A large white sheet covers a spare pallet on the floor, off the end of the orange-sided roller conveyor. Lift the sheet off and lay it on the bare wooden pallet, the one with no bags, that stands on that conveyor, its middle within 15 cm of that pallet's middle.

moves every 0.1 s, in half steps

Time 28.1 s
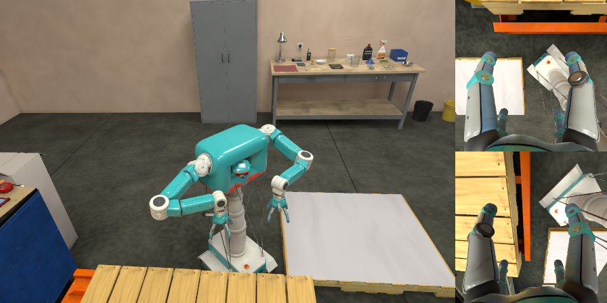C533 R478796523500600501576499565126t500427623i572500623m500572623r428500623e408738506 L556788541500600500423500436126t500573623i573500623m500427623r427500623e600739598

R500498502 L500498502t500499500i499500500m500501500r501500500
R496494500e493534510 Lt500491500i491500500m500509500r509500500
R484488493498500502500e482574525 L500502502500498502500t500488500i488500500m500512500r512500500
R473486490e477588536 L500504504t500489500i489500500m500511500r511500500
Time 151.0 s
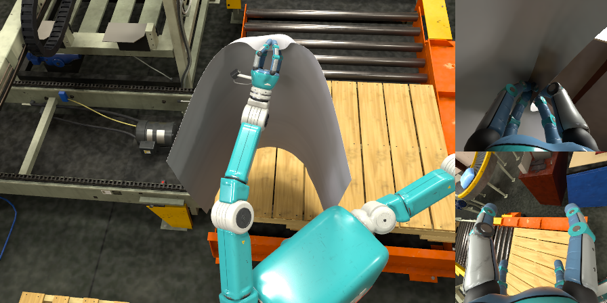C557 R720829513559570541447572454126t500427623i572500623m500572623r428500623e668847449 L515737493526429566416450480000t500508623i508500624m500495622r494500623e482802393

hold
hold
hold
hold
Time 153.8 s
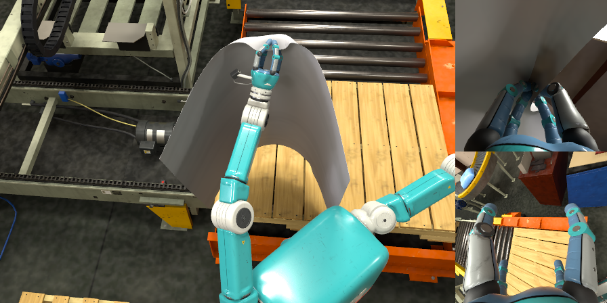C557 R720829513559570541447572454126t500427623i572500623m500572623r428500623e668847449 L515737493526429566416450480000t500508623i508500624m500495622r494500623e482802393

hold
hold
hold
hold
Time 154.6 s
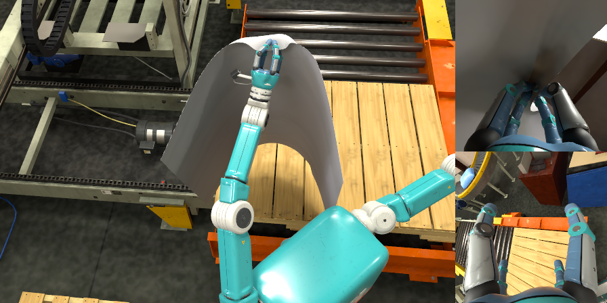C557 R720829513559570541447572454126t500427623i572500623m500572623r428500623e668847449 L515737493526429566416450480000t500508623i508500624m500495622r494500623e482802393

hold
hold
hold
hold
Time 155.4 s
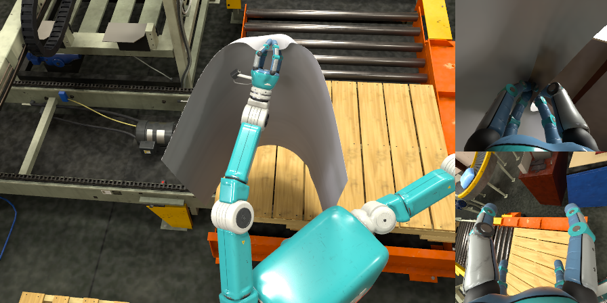C557 R720829513559570541447572454126t500427623i572500623m500572623r428500623e668847449 L515737493526429566416450480000t500508623i508500624m500495622r494500623e482802393

hold
hold
hold
hold
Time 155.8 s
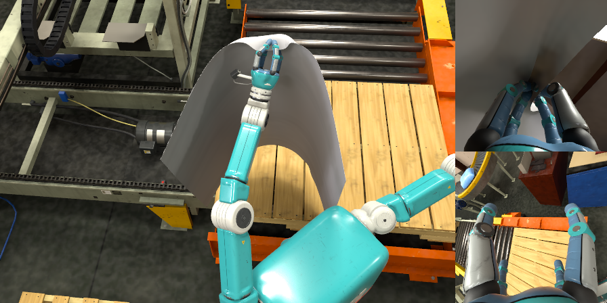C557 R720829513559570541447572454126t500427623i572500623m500572623r428500623e668847449 L515737493526429566416450480000t500508623i508500624m500495622r494500623e482802393

hold
hold
hold
hold
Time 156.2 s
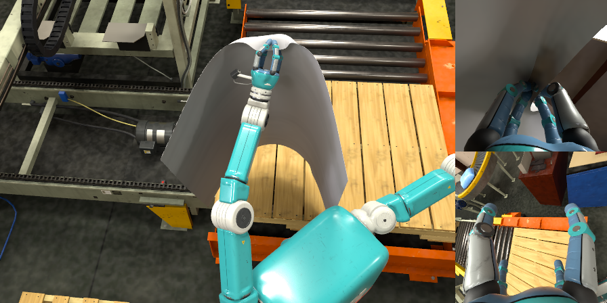C557 R720829513559570541447572454126t500427623i572500623m500572623r428500623e668847449 L515737493526429566416450480000t500508623i508500624m500495622r494500623e482802393

hold
hold
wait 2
L500520504502498500500
L500546510500496502500e482496495
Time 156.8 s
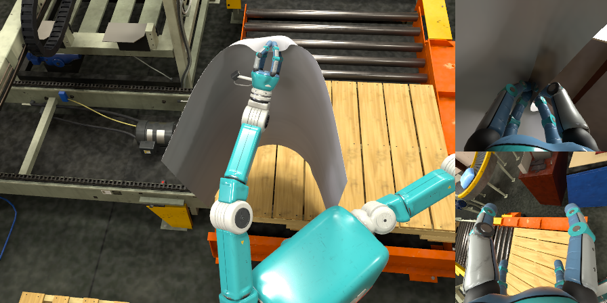C557 R720829512559570541447572454126t500427623i572500623m500572623r428500623e668847449 L515741493526430566416450480000t500508623i508500624m500495622r494500623e481802393

L496570504498494502500e465488482
L489582485500494502500e449482471
L484588465498496502500e442478463
L482580449498500502500e440478457
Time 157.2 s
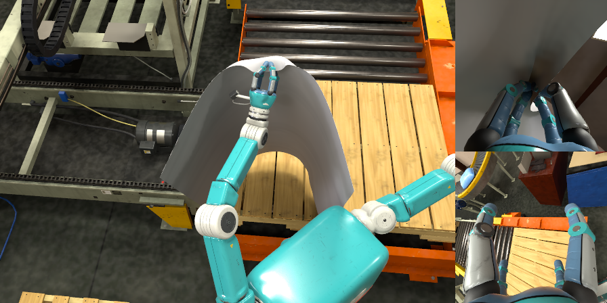C557 R720829513559570541447572454126t500427623i572500623m500572623r428500623e668847449 L513757491524431569417449478000t500508623i508500624m500495622r494500623e471798387

L481574441498500502500
L477570437496500502500
L473566435494502504500
L471564431492502506500
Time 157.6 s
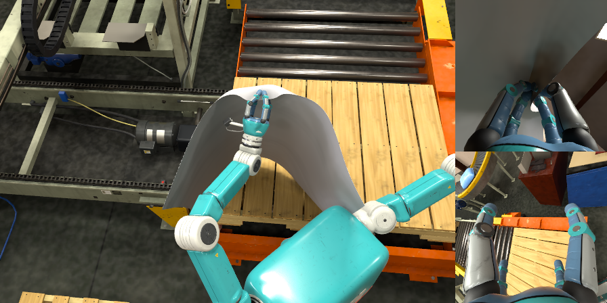C557 R720829513559570541447572454126t500427623i572500623m500572623r428500623e668847449 L506776476526436572418446481000t500508623i508500624m500495622r494500623e458795377

L471562429492502506500
L471558429492502504500
L471560431492502504500e459498446
L471560431492502504500
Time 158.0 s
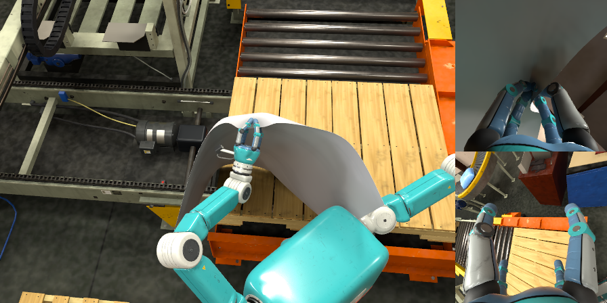C557 R720829512559570541447572454126t500427623i572500623m500572623r428500623e668847449 L500787462528441576419443485000t500508623i508500624m500494622r494500623e448794365

L473554439494502504500
L478544451494502504500
L487526473
L498508492
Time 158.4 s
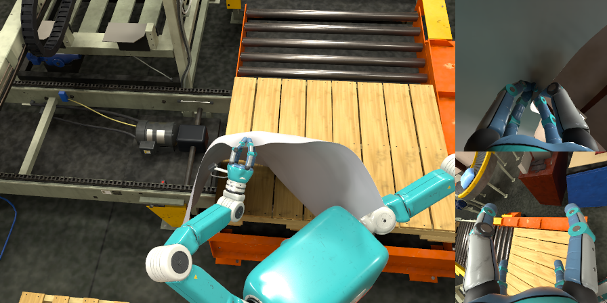C557 R719828512559570541447572454126t500427623i572500623m500572623r428500623e668847449 L495797451529445578420441488000t500508623i508500624m500494622r494500623e441795357

hold
hold
hold
hold
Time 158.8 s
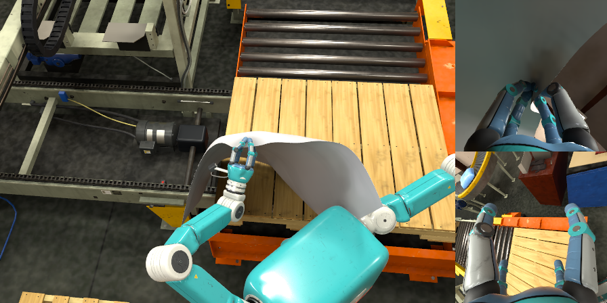C557 R720829512559570541447572454126t500427623i572500623m500572623r428500623e668847449 L495797452529445578420441488000t500508623i508500624m500494622r494500623e441795357

hold
L502496502
hold
hold
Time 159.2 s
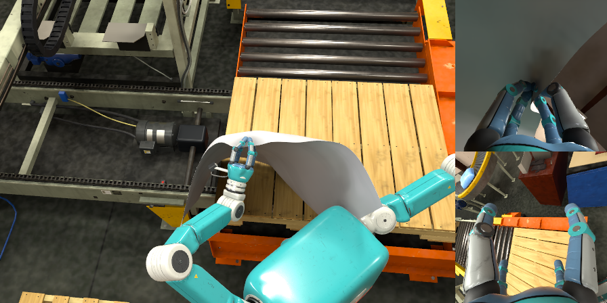C557 R720829512559570541447572454126t500427623i572500623m500572623r428500623e668847449 L495797452529445578420441488000t500508623i508500624m500494622r494500623e441795357

hold
hold
hold
hold
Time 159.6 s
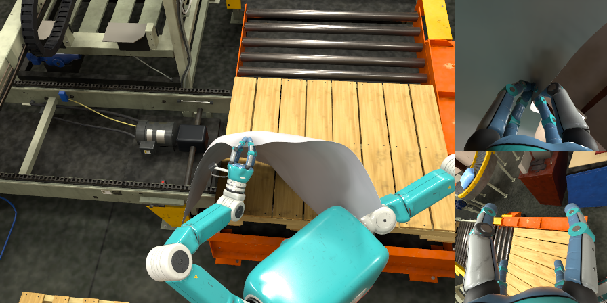C557 R720829512559570541447572454126t500427623i572500623m500572623r428500623e668847449 L495797452529445578420441488000t500508623i508500624m500494622r494500623e441795357

hold
hold
hold
hold
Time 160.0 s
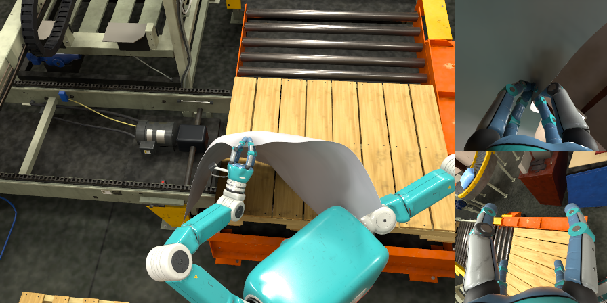C557 R720829512559570541447572454126t500427623i572500623m500572623r428500623e668847449 L495797452529445578420441488000t500508623i508500624m500494622r494500623e441795357

hold
hold
hold
L503484520498504500500
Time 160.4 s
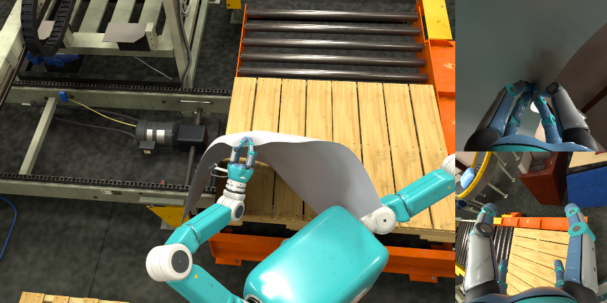C557 R720829512559570541447572454126t500427623i572500623m500572623r428500623e668847449 L495797453530445578420441489000t500508623i508500624m500494622r494500623e441795357

L504468546498508500500
L505454566498510498500
L504448580496512498500
L504442584496512498500
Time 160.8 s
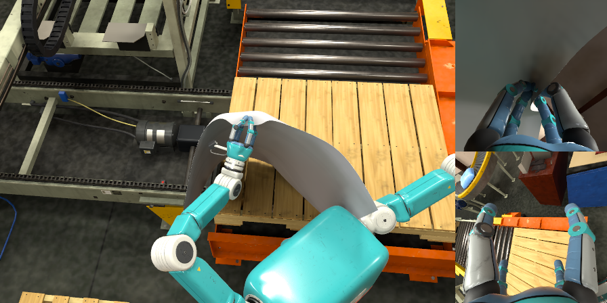C557 R720829513559570541447572454126t500427623i572500623m500572623r428500623e668847449 L496788468535447577419442497000t500508623i508500624m500494622r494500623e443796364

L504440582496512498500
L508442584494512496500
L512448587494514496500m500534465
L526468579492518498500
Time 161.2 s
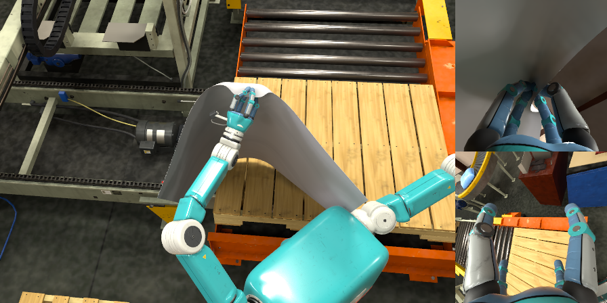C557 R720829512559570541447572454126t500427623i572500623m500572623r428500623e668847449 L500777487542450576418443508001t500508623i508500624m500494621r494500623e448801377

L537488568488518497500
L542510546482518499500e528522543
L545526522478520501500
L552546507478520501500
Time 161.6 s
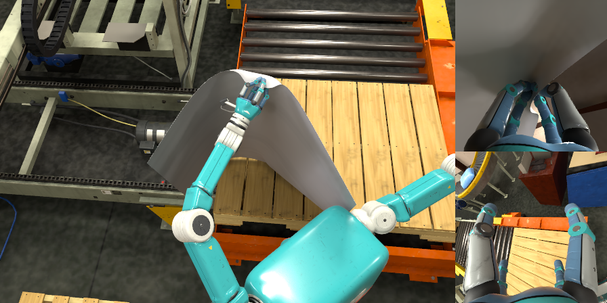C557 R720829513559570541447572454126t500427623i572500623m500572623r428500623e668847449 L508780496552460575420445526001t500508623i508500624m500494621r495500623e454806387

L554560497476520501500
L557570491476520503500m500535466
L555576485476520503500
L547576476476520503500e494506502
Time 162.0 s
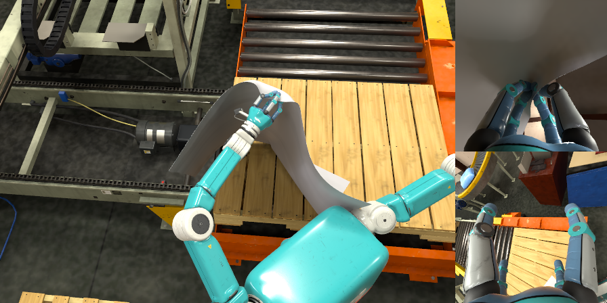C557 R720829513559570541447572454126t500427623i572500623m500572623r428500623e668847449 L521798493564476573427451548001t500508623i508500624m500494621r495500623e453809389

L539572472478520503500e492504498
L532574466486516503500e484510499
L526582459494510504500e476514497
L514586451500508506500e472514493
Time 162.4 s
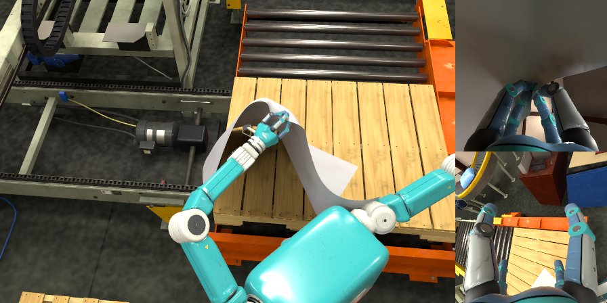C557 R720829512559570541447572454126t500427623i572500623m500572623r428500623e668847449 L527816485572485568434453559001t500508623i509500624m500493620r495500623e450811389

L503582446504506506500e471512489
L493578442506506506500
L489578439506506506500
L491568447504506504500
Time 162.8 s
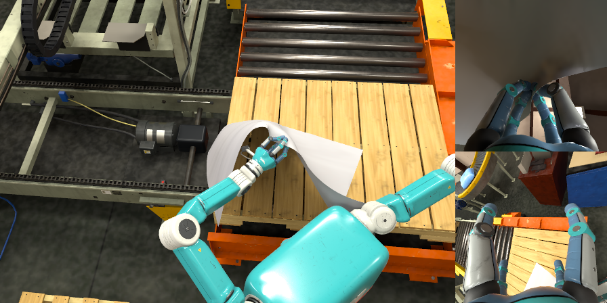C557 R720829512559570541447572454126t500427623i572500623m500572623r428500623e668847449 L525834473574485565438447558001t500508623i509500624m500493620r495500623e443813386

L492554458502506504500
L497530476
L500508490
hold
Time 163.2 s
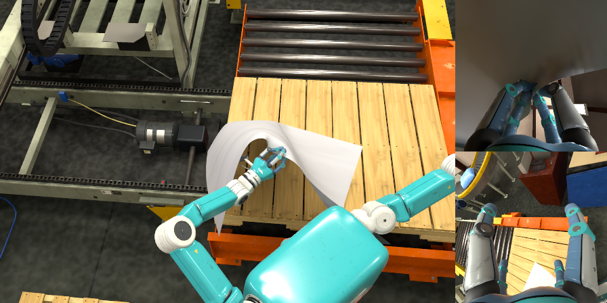C557 R720829512559570541447572454126t500427623i572500623m500572623r428500623e668847449 L524840469575486564440445558001t500508623i509500624m500493620r495500623e440816385

hold
hold
hold
hold
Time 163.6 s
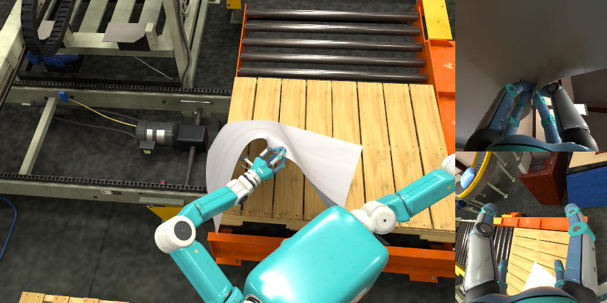C557 R720829512559570541447572454126t500427623i572500623m500572623r428500623e668847449 L524840469575486564440445558001t500508623i509500624m500493620r495500623e440816385

L504498498
hold
hold
hold
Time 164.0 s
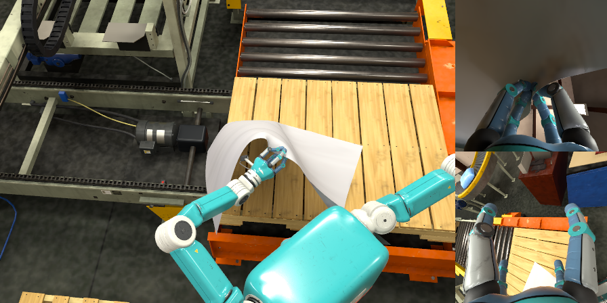C557 R720829512559570541447572454126t500427623i572500623m500572623r428500623e668847449 L524840469575486564440445558001t500508623i509500624m500493620r495500623e440816385

hold
hold
hold
hold
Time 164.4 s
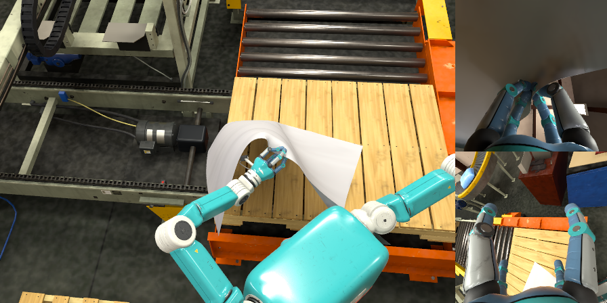C557 R720829512559570541447572454126t500427623i572500623m500572623r428500623e668847449 L524840469575486564440445558001t500508623i509500624m500493620r495500623e440816385

hold
hold
L502474504500502496500
L504450508506500492500
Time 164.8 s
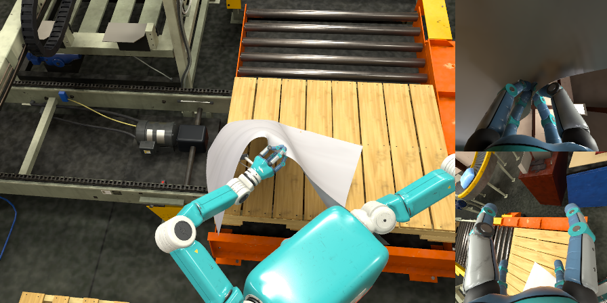C557 R720829512559570541447572454126t500427623i572500623m500572623r428500623e668847449 L524836470575484564439445557001t500508623i509500624m500493620r495500623e440815385

L505426512510498490500e514480497
L507414516513496489500
L507406516515496489500
L505406516517496489500
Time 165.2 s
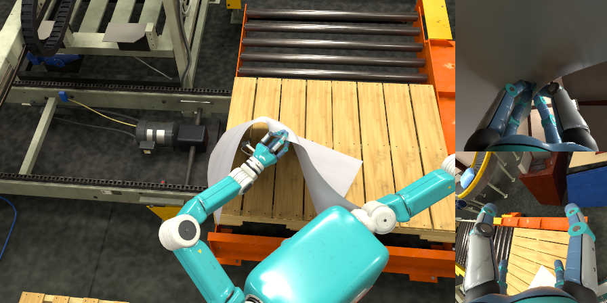C557 R720829512559570541447572454126t500427623i572500623m500572623r428500623e668847449 L525818473571472565433444549001t500508623i508500624m500493621r495500623e444811385

L505406516517496489500
L505410518515496489500
L507408518515496489500
L507408516517496489500
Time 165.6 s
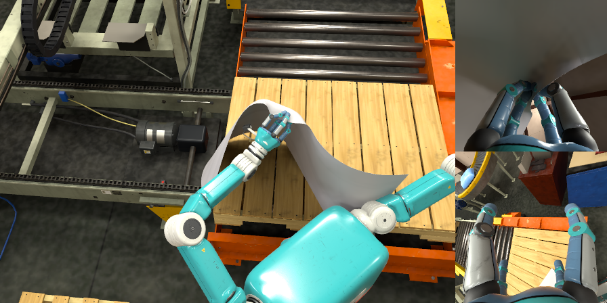C557 R720829513559570541447572454126t500427623i572500623m500572623r428500623e668847449 L526799478566459563427444540001t500508623i508500624m500494621r495500623e448809386

L505416516517494489500e530486507
L503424514515496489500
L504436510510496490500m500535465
L504454508508496494500
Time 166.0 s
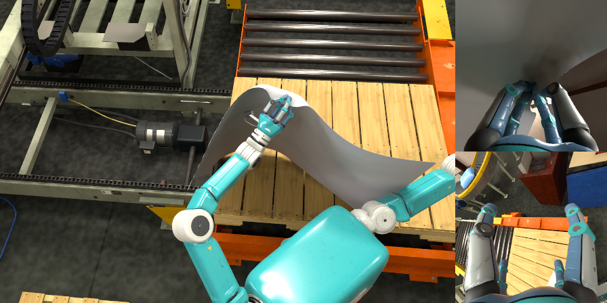C557 R720829513559570541447572454126t500427623i572500623m500572623r428500623e668847449 L527784481561450561422446533001t500508623i508500624m500494621r495500623e454806387

L500486500
L500522492500500500500
L497552486498498502500
L497568482498498502500
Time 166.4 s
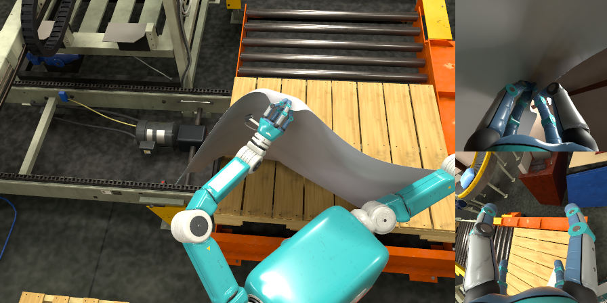C557 R720829512559570541447572454126t500427623i572500623m500572623r428500623e668847449 L527790479560450562422446531001t500508623i508500624m500494621r495500623e453807387

L497584480496498504500e482512499
L497592478496498504500
L499592476496498504500
L499592476496498506500
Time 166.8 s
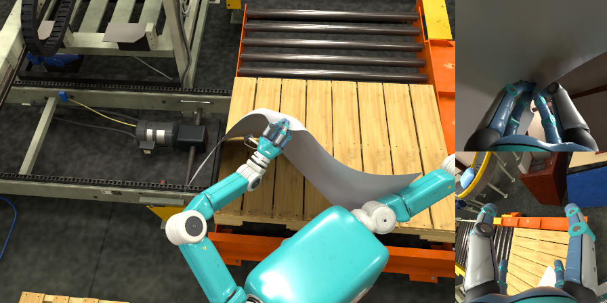C557 R720829512559570541447572454126t500427623i572500623m500572623r428500623e668847449 L526811474560454565423444532001t500508623i508500624m500494621r495500623e448811388

L499592476496498506500
L501594478494498506500e493524514
L505592480490504508500
L509592480486508509500
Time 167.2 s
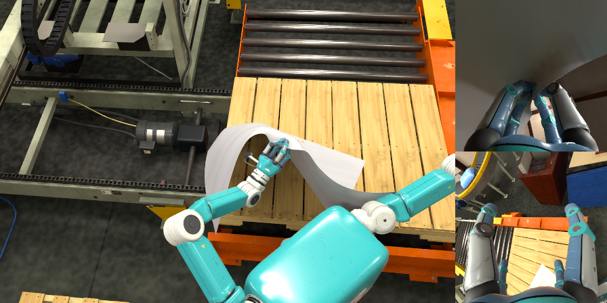C557 R720829512559570541447572454126t500427623i572500623m500572623r428500623e668847449 L526832470563462568426442536001t500508623i508500624m500494621r495500623e446816390

L511588483484510509500
L511584485484510509500
L511570489486508507500
L510554490488508505500
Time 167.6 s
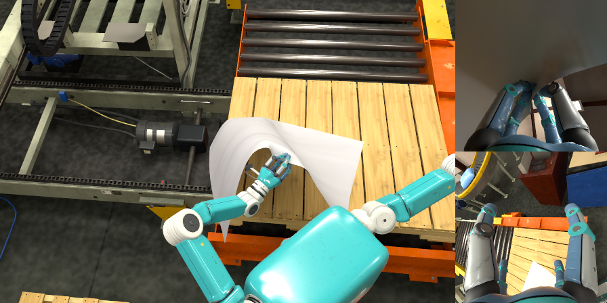C557 R720829512559570541447572454126t500427623i572500623m500572623r428500623e668847449 L528848467568473568432442545001t500508623i508500624m500494621r495500623e444822393

L506530492492506504500
L502508498
hold
hold
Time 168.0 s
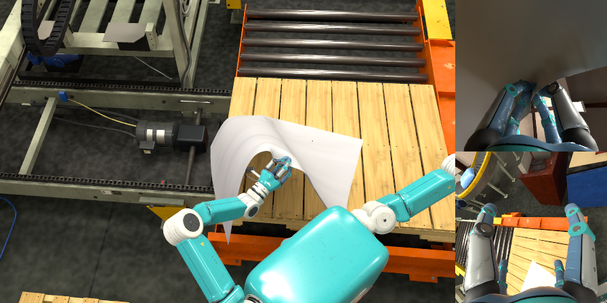C557 R720829512559570541447572454126t500427623i572500623m500572623r428500623e668847449 L528852467570476567434443548001t500508623i508500624m500493621r495500623e444823394

hold
hold
L502496498500502500500
hold
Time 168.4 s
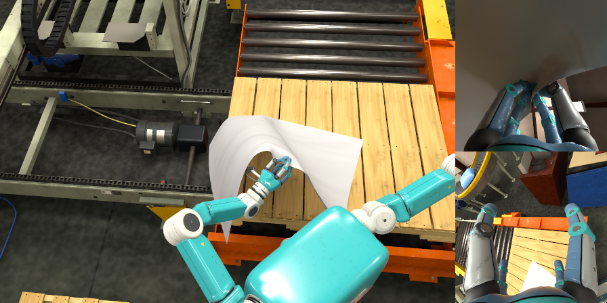C557 R720829512559570541447572454126t500427623i572500623m500572623r428500623e668847449 L529852467570476567434442548001t500508623i508500624m500493621r495500623e444823394

hold
hold
hold
hold
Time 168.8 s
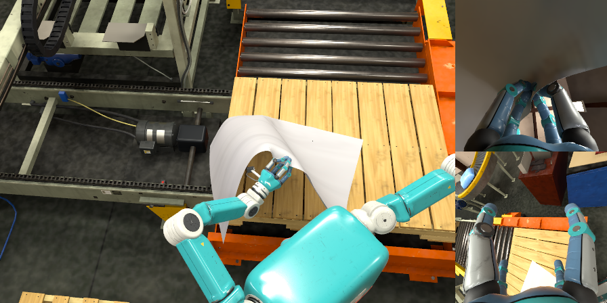C557 R720829512559570541447572454126t500427623i572500623m500572623r428500623e668847449 L529852467570476567434442548001t500508623i508500624m500493621r495500623e444823394

hold
hold
hold
hold
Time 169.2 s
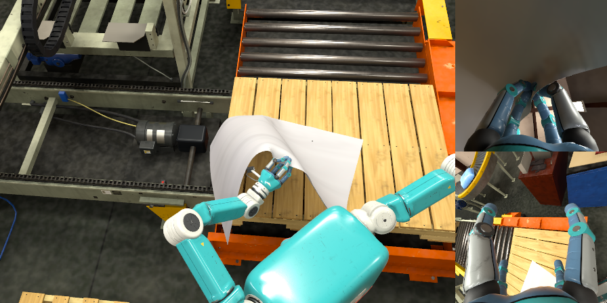C557 R720829512559570541447572454126t500427623i572500623m500572623r428500623e668847449 L529852467570476567434442548001t500508623i508500624m500493621r495500623e444823394

hold
hold
hold
hold
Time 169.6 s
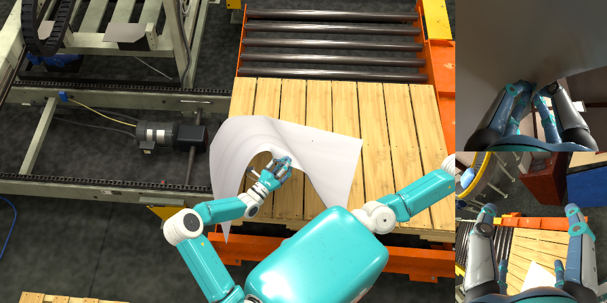C557 R720829512559570541447572454126t500427623i572500623m500572623r428500623e668847449 L529852467570476567434442548001t500508623i508500624m500493621r495500623e444823394

hold
hold
hold
hold
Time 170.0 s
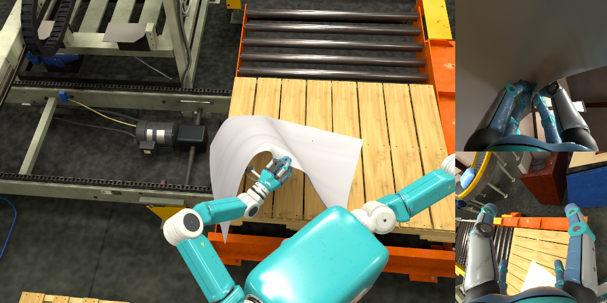C557 R720829512559570541447572454126t500427623i572500623m500572623r428500623e668847449 L529852467570476567434442548001t500508623i508500624m500493621r495500623e444823394

hold
hold
hold
hold
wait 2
